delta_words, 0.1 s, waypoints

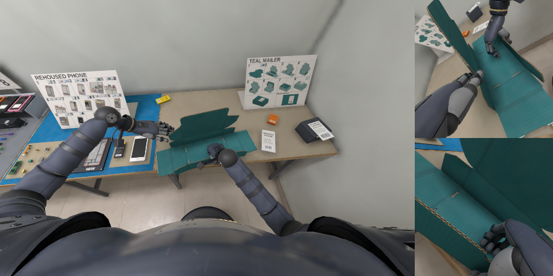R 27 669 306, 0 100 -1, -33 1 94, 42, tips 15 19 124, 21 77 125, 4 74 125, -12 71 121, -27 73 109. L -248 563 340, -5 100 -1, -93 -5 -36, 29, tips 55 -104 74, 25 -143 97, 4 -153 102, -17 -144 97, -39 -123 85. Base. Head 1 57. Camera 1509, 0 84 54, 100 0 0

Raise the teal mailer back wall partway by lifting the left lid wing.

R right 2 down 10 near 2 tipnear 1 tipright 1 close 14t500502500i500499500m500500500r500500500l500500500 L right 20 down 20 near 40 ccw 1 open 1t501500499i503499499m500500500r500500500 B500500500 E499500
